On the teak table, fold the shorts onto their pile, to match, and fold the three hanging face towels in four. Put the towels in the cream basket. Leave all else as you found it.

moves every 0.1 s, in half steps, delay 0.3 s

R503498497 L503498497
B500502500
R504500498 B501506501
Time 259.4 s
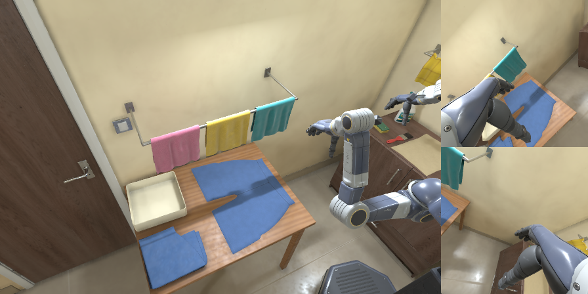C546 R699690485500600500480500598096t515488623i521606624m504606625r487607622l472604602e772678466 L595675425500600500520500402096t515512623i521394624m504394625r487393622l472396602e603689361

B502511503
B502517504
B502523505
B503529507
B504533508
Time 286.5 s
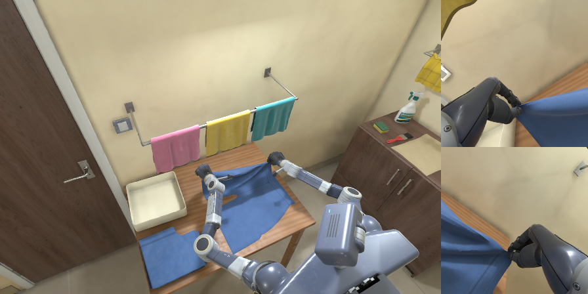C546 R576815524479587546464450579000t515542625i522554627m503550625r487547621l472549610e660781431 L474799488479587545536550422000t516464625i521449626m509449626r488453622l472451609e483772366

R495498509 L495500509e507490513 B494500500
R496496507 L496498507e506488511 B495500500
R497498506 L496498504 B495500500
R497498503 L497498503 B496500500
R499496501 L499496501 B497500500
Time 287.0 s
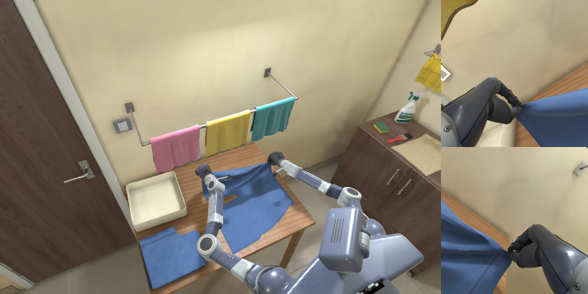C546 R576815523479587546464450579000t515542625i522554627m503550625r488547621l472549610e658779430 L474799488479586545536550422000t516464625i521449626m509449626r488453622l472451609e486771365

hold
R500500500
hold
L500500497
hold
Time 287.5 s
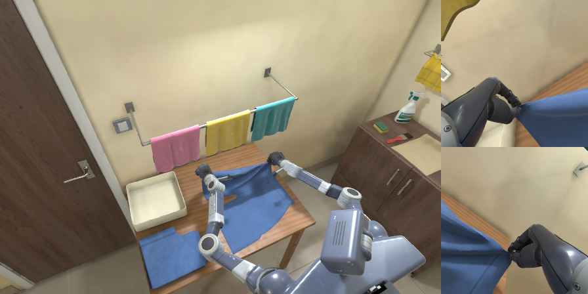C546 R576814523479586546464450579000t515542625i522554627m503550625r487547621l472549610e657778429 L474798488479586546536550422000t516464625i521449626m509449626r488453622l472451609e488769365

hold
hold
R500498497
hold
hold
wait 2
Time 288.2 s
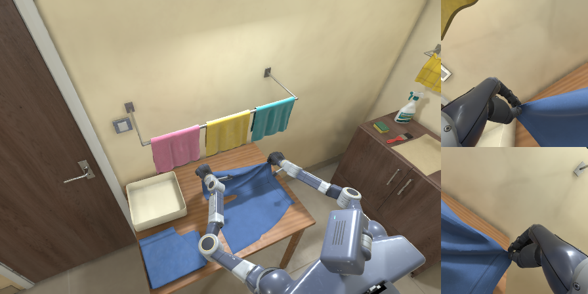C546 R576815523479587546464450579000t515542625i522554627m503550625r488547621l472549610e657778429 L474799488479586546536550422000t516464625i521449626m509449626r488453622l472451609e488770365

hold
R503496494 L503492494
R503492491 L505486489
R505488486499500499500 L509474479499500499500
R508484480496500499500 L512464470496500499500
R512482473494500497500 L516454463494500497500
R515480470494500497500 L519450457494500497500
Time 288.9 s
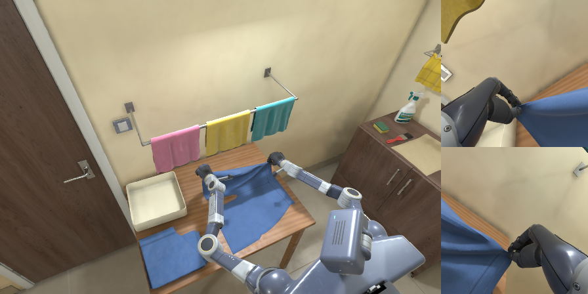C546 R576814522479587545464450579000t515542625i522554627m503550625r488547621l472549610e658778428 L475797487479587545536550422000t516464625i521449626m509449626r488453622l472451609e487769364

R513480469496500499500 L520452453494500497500e478476477
R513482469496500499500 L521456451494500497500e480474478
R513486469494500497500 L521462451
R515488470 L520468453497502497500
R513490469497500497500e520492494 L520476453496500499500
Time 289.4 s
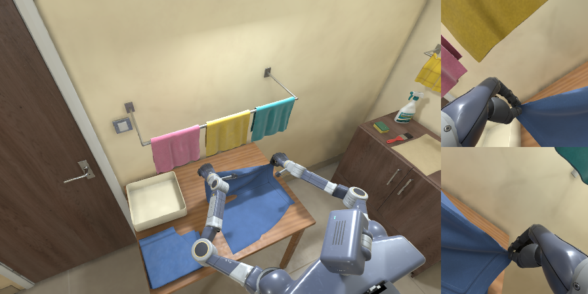C546 R580809515481589542463454581000t515542625i522554627m503550625r488547621l472549610e664776427 L479785476480589541538546419000t516464625i521449626m509449626r488453622l472451609e481765358

R512492470e518490495 L523482453496500499500
R513496471e518498492 L523490453
R513498471e518504490 L520498453
R513502471e517508488 L521506451
R512504473e515510487 L521512451
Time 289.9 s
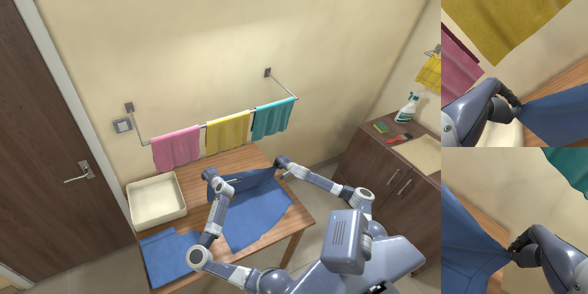C546 R583807507483590539462457582000t515542625i522554627m503550625r487547621l472549610e670774425 L485779464482590539538543418000t516464625i521449626m509449626r488453622l472451609e476762351

R512508473e512514487 L521520451
R512510473 L521526451
R512512473 L523530453e493520469
R512514473 L523532453
R511514474 L521534451
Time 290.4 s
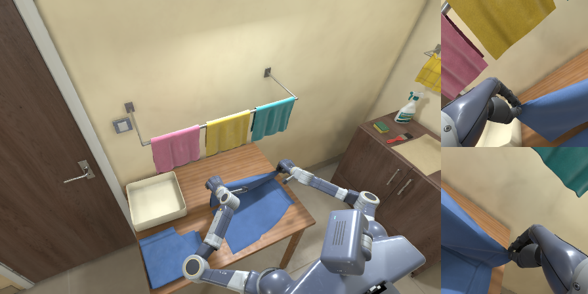C546 R587809500483590539462457582000t515542625i522554627m503550625r488547621l472549610e675776421 L491782451482590539538543418000t516464625i521449626m509449626r488453622l472451609e473766342

R511514477 L520536453
R511516477497498500500 L520538456
R511516477 L521538457e503528470
R509514476500500500500 L520536458e503524470
R511514477 L517534458e503522470
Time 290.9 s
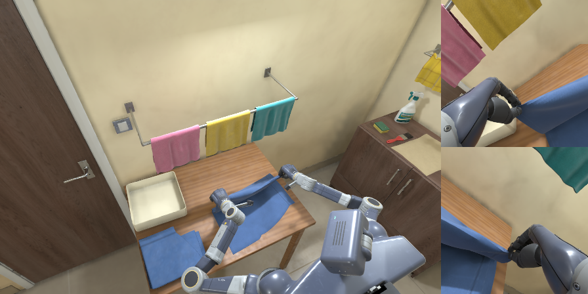C546 R590813494482590539462457582000t515542625i522554627m503550625r488547621l472549610e679781417 L497792438482590539538543418000t516464625i521449626m509449626r488453622l472451609e473773333

R509516479 L516532460
R511516480 L516532463
R508516480501500501500 L517534464500500500500
R509516481 L517534464501500501500
R509516481503500500500 L517534464
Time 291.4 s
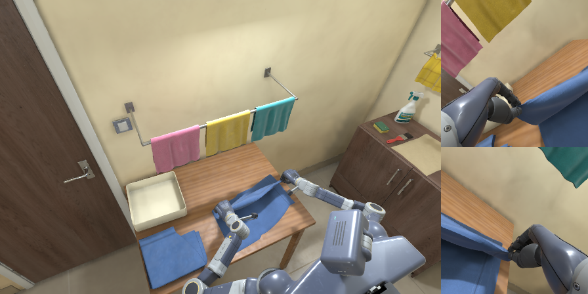C546 R592817488482591538462458582000t515542625i522554627m503550625r488547621l472549610e682786412 L502801428482590539538543418000t516464625i521449626m509449626r488453622l472451609e474781325

R509516481504500501500 L515536464503500500500e513524463
R508520480 L516536466503500500500e514522461
R509520481504500501500 L515536467503500503500e517524461
R509518481 L513538469503500503500e519522463
R508520483503500503500 L513540469504500501500e517520461
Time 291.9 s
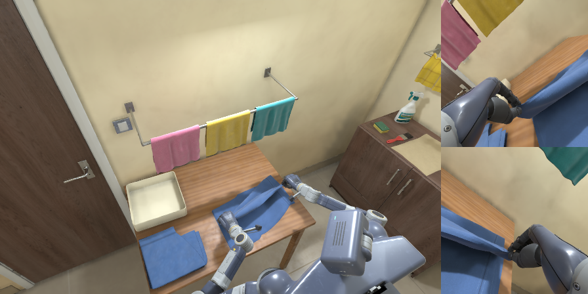C546 R594822483481590540463455581000t515542625i522554627m503550625r488547621l472549610e684792405 L506811419481590540538545419000t516464625i521449626m509449626r488453622l472451609e477789315

R507520484503500503500 L515538470504500501500
R507520484504500501500 L513536471
R507516487504500501500 L511530477501500501500
R505514489 L509526481503500500500
R504508493501500501500 L507518487
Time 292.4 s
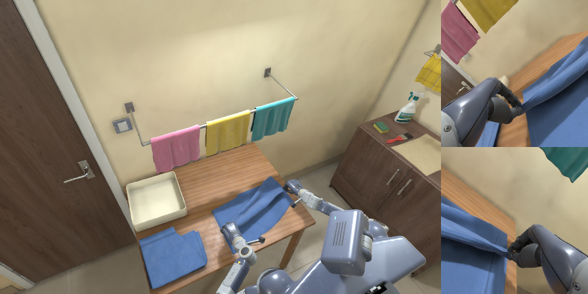C546 R596828479480588543463452580000t515542625i522554627m503550625r488547621l472549610e685798397 L510822411480588544537548421000t516464625i521449626m509449626r488453622l472451609e483795304

R501504496e500502494 L503510491501500501500
L501504496
hold
hold
hold
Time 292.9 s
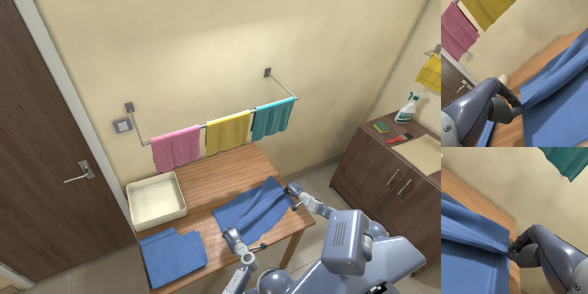C546 R597831477479587545464450579000t515542625i522554627m503550625r488547621l472549610e685802392 L511827407479587545537550421000t516464625i521449626m509449626r488453622l472451609e486797299

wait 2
R501502496 L503504494
R504504493 L504510490
R505506491503500500500 L504516484
R505510489 L508520480
R504512487 L508522477
R505510489 L508524480
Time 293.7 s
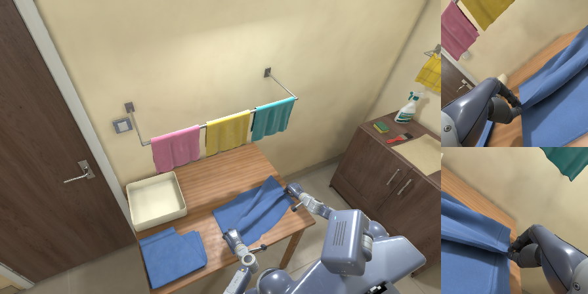C546 R598832477479587545464450579000t515542625i522554627m503550625r488547621l472549610e685802391 L512829406479587545537550421000t516464625i521449626m509449626r488453622l472451609e486797298

R505508491 L505518483
R504506493 L504512487500502500500
hold
hold
R501500499
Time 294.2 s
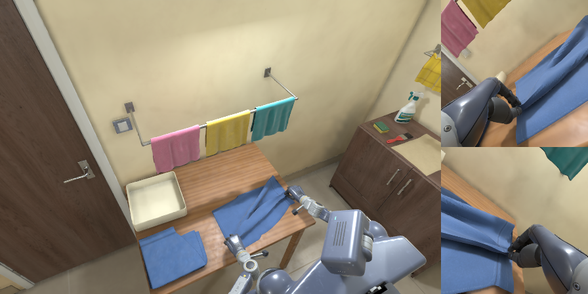C546 R599835474479586546464449578000t515542625i522554627m503550625r488547621l472549610e685805386 L514834402479587545537550422000t516464625i521449626m509449626r488453622l472451609e488797294

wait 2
R503496497t505537480r500501500l500501500 L501498496t504461480i497523489m496512493l500499501
R503496494t503523488i498486494m501499497r499508501l499505500 L503496494t502474489i499512495m496505496r499493501l498493502
R503496494t500497498i499505499m501512500r499520502l498517501 L503496494t500499498i500491501m498489500r499482501l498483501
R503494494t500480500i499516500m501516500r499522500l500524500 L503496494t499515500i499480500m501483500r500480500l500476500
R503494494t500477501i499518499m501520501r501514499l501516500 L503496494t499518500i499480500m501480500r500481500l501483499
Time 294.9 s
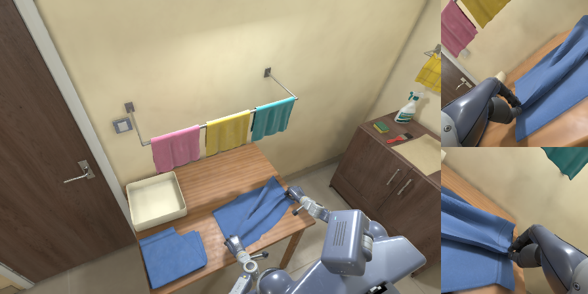C546 R599835474479586546464450578000t515542625i522554627m503550625r488547621l472549610e685805385 L514835401479587546536550421000t515463625i521449626m506449626r488453622l472451609e488797293

R503496494i500515499r501509499l501507499 L503494494i499485498r501489499
R503496494t500494500i500506499m500507500l501504499 L503496494t500506500i500495499m500494500l501497499
R503496494i500501500m500501500 L503496494t500501500
hold
R500498497
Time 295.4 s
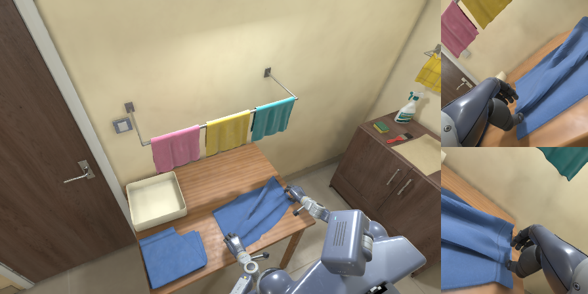C546 R600834473479586546464450578035t515522625i521572626m504571625r487570622l472571610e685805385 L514834400479587546536550421035t515478624i521428626m504428626r487428622l471427610e488796292

hold
hold
R501486496496500499500 L503488494496500499500
R503472494491500497500e519464538 L503472494493498496500
R503454494484500493500e526438563 L503452497487498493500
R503438494479500491500e523416580 L503438500480498492500
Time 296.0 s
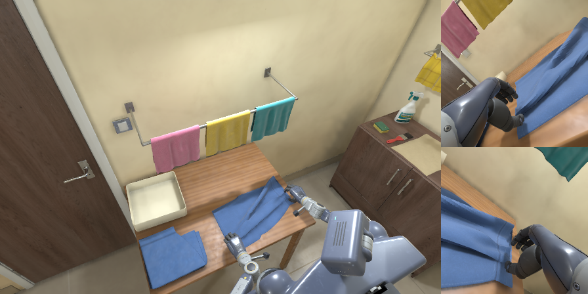C546 R600833472479587545464450579037t515521624i521573626m504572625r487573622l472575609e686805384 L515833400479587545536550421037t515479624i521427625m504427626r488427622l472425609e487796292

R494430492473500488500e510404589 L504432507474500489500e472492567
R484432491471500487500e493404589 L506434517471500487500e471490591
R476436488470500485500 L506438528470500485500e475486611
R470442485470500485500 L507444537470500485500e479478621
R466452484471500487500 L507454542471500487500
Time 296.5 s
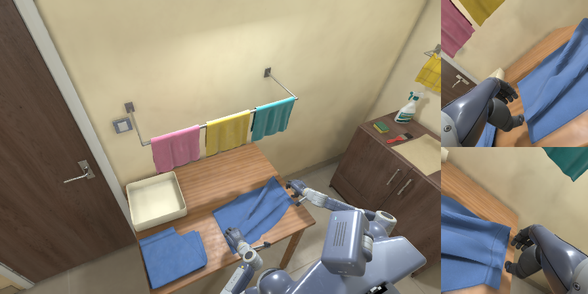C546 R600819470487595528461469586037t515521624i521573626m504572625r487573622l472575609e691787401 L516819400486595529540532414037t515479624i521428625m504427626r488427622l472425609e483794301

R466464484474500489500 L507464545476500488500
R473478488483500492500 L505476538483500492500
R481488491489500495500 L504486525490500493500
L502492510
R498496496 L500496500500500500500
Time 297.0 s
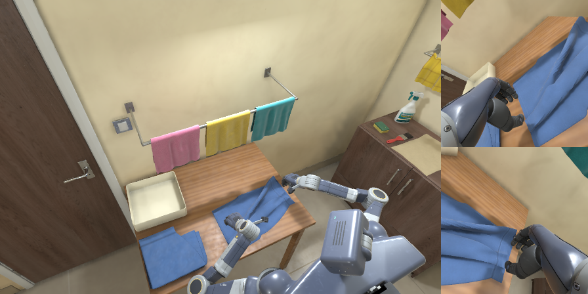C546 R591807466498600503458496591037t515521624i521573626m504572625r487573622l472575609e681768420 L518807410498600503542504409037t515479624i521427625m504427626r488427622l472425609e478787330

hold
L500500500
L500500500
hold
hold
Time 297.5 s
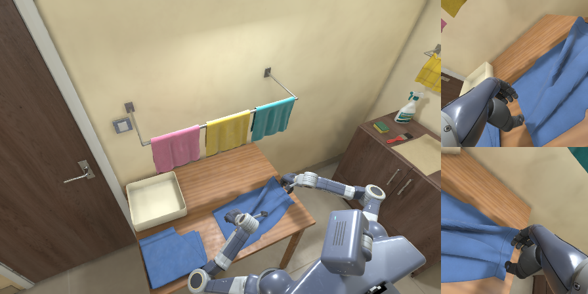C546 R590806465500600500458500591037t515521624i521573626m504572625r487573622l472575609e678765423 L518806412500600500542500409037t515479624i521427625m504427626r488427622l472425609e478785336

R499504499 L501504499500498500500
R493512499500498500500 L501512499500496500500
R486524500 L501524501500492500500
R479534502501496501500 L503534503501490501500
R473544502e480518506 L504544504501486501500e508520500
R470552502503496500500 L504550504501484501500e511522500
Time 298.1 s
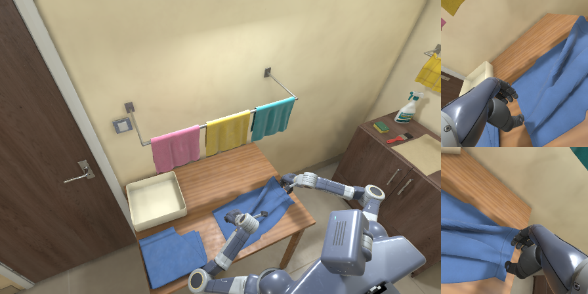C546 R589807465500600500458500591037t515521624i521573626m504572625r487573622l472575609e677766424 L518807412500600500543500410037t515479624i521427625m504427626r488427622l472425609e479786336

R469554504503494500500 L504554504503484500500e516526498
R468554502501494501500 L504554504503484500500e517526500
R469554501501496501500 L502554504501482501500e518526501
R469552501501496501500 L504554504501484501500e520524502
R473546502501496501500 L504548504501486501500
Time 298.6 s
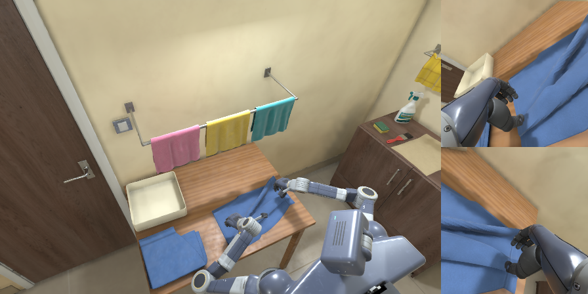C546 R582820466500600501454499589037t515521624i521573626m504572625r487573622l472575609e672772425 L519820414499600501555501416037t515479624i521427625m504427626r488427622l472425609e482792336

R479538502501496501500 L503538503500488500500
R484528499 L501526501500490500500
R490518499 L501518501
R496514499 L501514499
R499514499 L500514497
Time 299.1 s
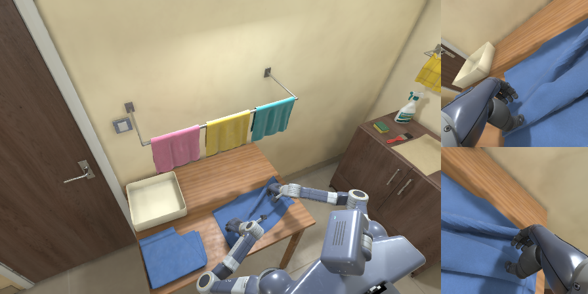C546 R574833468499600501451498587037t515521624i521573626m504572625r487573622l472575609e665779426 L519833415499600502566502425037t515479624i521427625m504427626r488427622l472425609e487798336

R501512499 L500514497
R501510499 L501512499
R501506499
hold
hold
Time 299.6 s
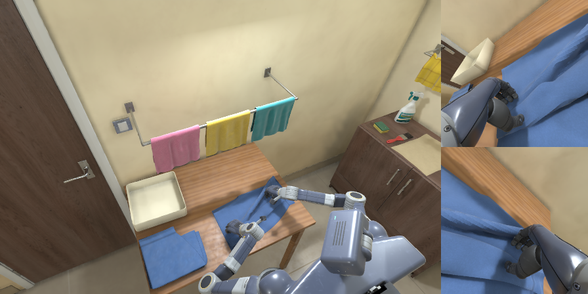C546 R572838468499600502450498587037t515521624i521573626m504572625r487573622l472575609e664781425 L519838416498600502568502426037t515479624i521427625m504427626r488427622l472425609e488800335

Rt500505500i500495500m500496500r500495500l500496500 L500500497t500495500i500504500m500505500r500504500l500505500
R501498496i500494500m500495500l500495500 L501500496m500506500r500505500
R503498494t500505500i500494500m500495500r500495500l500495500 Lt500495500i500504500m500506500r500505500l500505500
Rt500505500i500494500m500495500r500495500l500495500 L504498496t500495500i500504500m500506500r500505500l500505500
R501500496i500494500m500495500r500495500l500495500 L504500496t500495500i500504500m500506500r500505500l501505500
R503500494t499504500i500494500m500495500r500494500l500495500 L504500496t500495500i500504500m500506500r500505500l501505500
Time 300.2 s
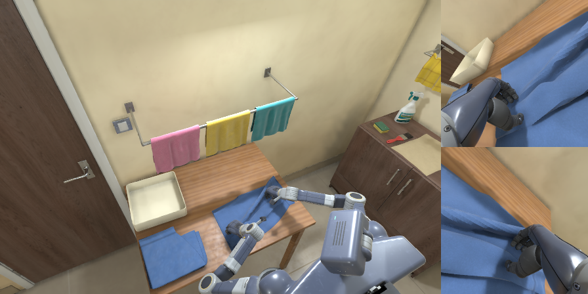C546 R573839467499600502450498587030t515524624i521569626m504569625r487570622l472572609e664782425 L520839415498600502568502426030t515476624i521430625m504431626r488430622l472429609e488800335

Rt499505500i500494500m500495500r500494500l500495500 Lt500495500i500505500m500506500r500505500l500505500
R503498494i500494500m500495500r500494500l500495500 L503500494t500495500i500505500m500506500r500505500l500505500
Rt500505500i500493500m500495500r500494500l500495500 L503500494t500494499i500505500m500506499r500505500l500505500
R503500494t500506500i500493500m500495500r500494500l500495500 Lt500494500i500505500m500507499r500505500l500505500
Rt500506500i500492499m500495500r500494500l501495500 L504500496t500495500i500505500m500506499r500505500l500505500
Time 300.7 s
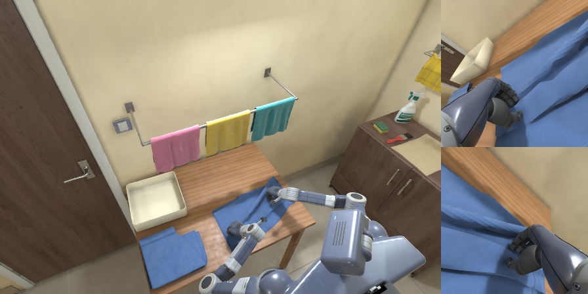C546 R573839466499600502450498587016t515530625i521560626m504562625r487561622l472564609e664782424 L520839415498600502568502426017t515470625i521437625m504440626r488438622l473437609e489801335

R504500496t500506500i500492498m500494500r500494500l501495500 Lt500495500i500505500m500506500r500506500l500505500
Rt500507499m500494499r500494500l500495500 L503500497t500494500i500506500m500505500r500506500l500505500
Rt500508499m500494499r500495499l500495500 Lt500494500i500506500m500505500r500506500l500505500
Rt500504499m500494500l500495500 Lt500492499i500507499r500506499l500505500
Rt502518494i499490497m501495498 Li500508498
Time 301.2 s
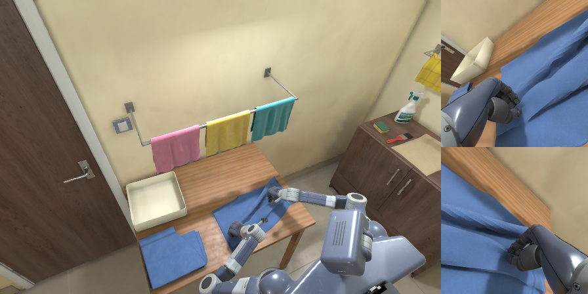C546 R574839466498600502450498587002t515535625i521551626m504554626r487552622l473556609e665783424 L521839414498600502568502426002t515463625i521444626m504449625r488446622l472445609e489801334

Rt504533486i498483492m501492495 Lt501481493i499512496m501506497r500502500
Rt506543478i496477489m501489493 Lt503467485i498518492m502510494
Lt505457477i497524489m502513493
Rt506541478
Ri496476488
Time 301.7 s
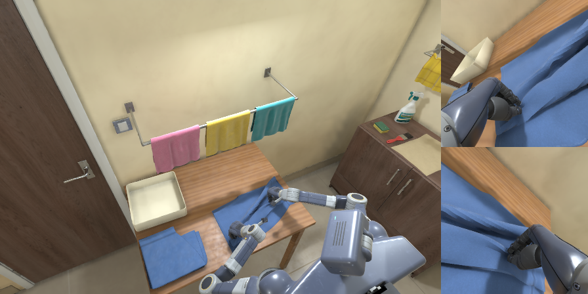C546 R574838465498600502450498587000t515537625i522551626m504551626r487547621l472549609e665783424 L521838414498600502568502426000t515462626i522447626m503451626r488453621l472451609e489801335

R501500499t506541478
hold
Rm504488494 Li498523489
hold
hold
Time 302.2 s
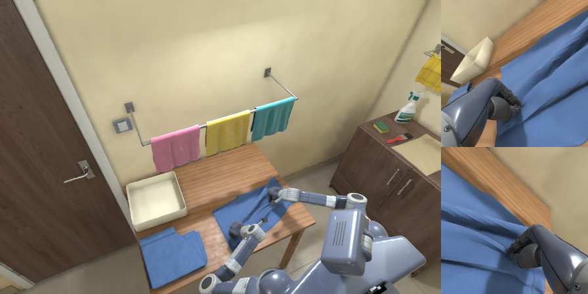C546 R574838465498600502450498587000t513541625i522550626m501551626r487547621l472549609e665783424 L521838414498600502568502426000t515460625i521448626m504452626r488453622l472451609e489801335

R503496497503498500500 L500496497501500501500
R503488494504498501500e507492501 L501490496503500503500e493494502
R505474489507496504500e516490498 L503480494506502505500
R507462484509496505500m497485492e524492492 L504474490507506507500
R511462477512494508500e531498485 L505474486510506510500
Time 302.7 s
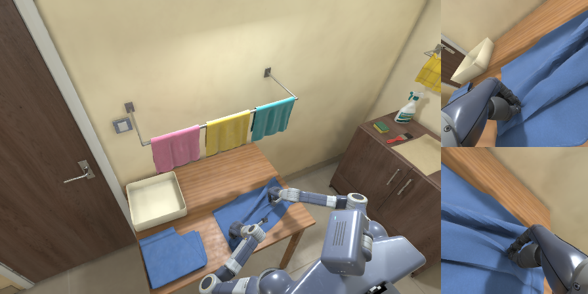C546 R574838465498600503450497586000t515541625i523550626m508553627r487547621l472549609e666782424 L521838414498600502568503426000t515460625i521448626m504452627r488453622l472451609e489801334

R513472474514492508500 L507478481513506510500
R515486470514492508500 L508488480513508510500
R516496468512490508500 L509494479510508510500
R519500466512490508500 L511498474510508510500
R519502463512490508500 L512500473513508510500
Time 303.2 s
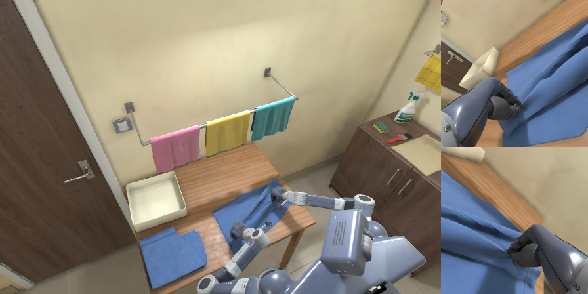C546 R576830460492599513446484583000t512544624i522549625m501552627r487547621l472549609e673781421 L522832411491599512563515424000t515459625i521448626m504452627r488453622l472451609e487799333

R516502463509490508500 L512500473512506508500
R515502467507492507500 L511500474509504505500
R511502477506494505500 L508500483507504504500
R505502486503496503500e515500487 L504500490
R503502491e506494500 L503500494501502501500
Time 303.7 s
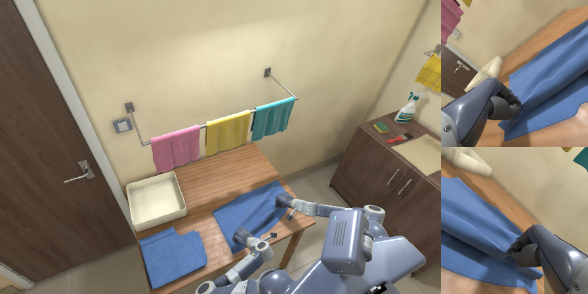C546 R581830452483596522440472575000t512545624i522549625m501552627r487547621l472549609e683787410 L525832405484596523556528422000t515459625i521448626m504452627r488453622l472451609e485799327

hold
R501498499 L500498497
hold
hold
hold
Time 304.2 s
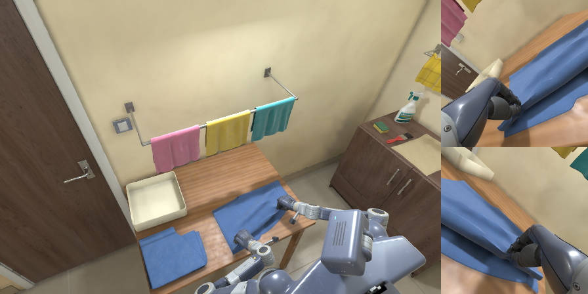C546 R582831449481595523439470573000t512545624i522549625m501552627r487547621l472549609e686788406 L526832403483595526554531422000t515459625i521448626m504452627r488453622l472451609e484798325

R501500496503498503500 L500502497501500501500
R503504494504498504500 L503504494503502503500
R507510490506498505500 L504506490507502504500
R507512487507498507500 L504508487509504505500
R507512484509496508500 L505510486510504507500
R507512484510496510500 L505510486510504507500
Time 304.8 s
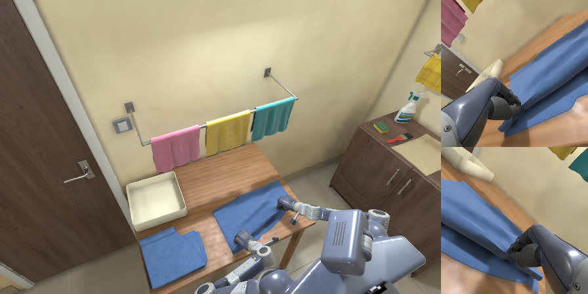C546 R582831449479595525439468572000t512545624i522549625m501552627r487547621l472549609e687789404 L526832403482595527553532422000t515459625i521448626m504452627r488453622l472451609e484798325

R508514486510496510500 L505510486510504507500
R508514486509496508500 L504508487510506507500
R505510489506498505500 L504506490507504504500
R503504491504498504500 L503504494504502504500
L501502496
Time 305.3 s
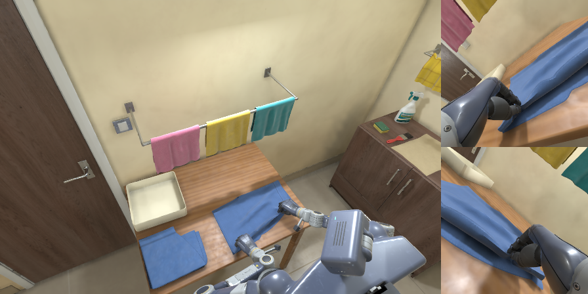C546 R583834446471590532440457567000t512545624i522548625m501552627r487547621l472549609e690796391 L527835400477590536548543424000t515459625i521448626m504452627r488453622l472451609e483796323

hold
R500500497
hold
Rt508534480i496479489 Lt505461479m502511493r500499500
R501498496t506522489i498489495m503493495r500506501l499506501 L501498496t503474487i499513494m501503496r499493501l499494501
